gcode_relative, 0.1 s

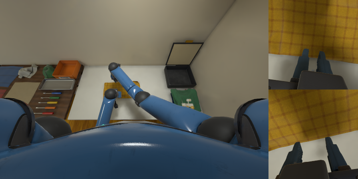R 558 148 69, 13 1 -99, 0 100 0, 50. L 412 146 67, 39 0 -92, -1 -100 0, 21. Base. Head 0 63. Camera 93 -5 796, 46 0 -89, 0 -100 0

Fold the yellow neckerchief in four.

M100 (base) 0.9 -10.9 0.0
